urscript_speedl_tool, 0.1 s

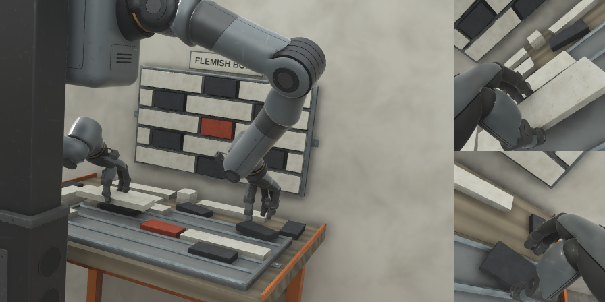R 126 427 1341, 0 100 -1, 66 1 76, 57, tips 17 10 124, 27 84 125, 6 84 125, -13 40 67. L -274 426 1402, 4 100 9, -39 9 -92, 48, tips 17 -16 124, 27 -81 125, 6 -81 125, -14 -43 56. Base. Camera 489, 2 19 98, 100 -10 0

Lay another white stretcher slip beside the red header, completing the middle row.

speedl(in_tool([0.000, 0.000, 0.000, 0.00, 0.00, 0.00]), a=5) # right
rq_move(103) # right
set_thumb([0.000, 0.000, 0.000]) # right
set_index([0.000, 0.000, 0.000]) # right
set_middle([0.000, 0.000, 0.000]) # right
set_ring([0.000, 0.000, 0.000]) # right
speedl(in_tool([-0.011, 0.092, 0.032, 0.00, 0.00, 0.00]), a=5) # left
rq_move(167) # left
set_thumb([0.000, 0.000, 0.000]) # left
set_index([0.000, 0.000, 0.000]) # left
set_middle([0.000, 0.000, 0.000]) # left
set_ring([0.000, 0.000, 0.000]) # left
set_base([0.000, 0.000, 0.00])
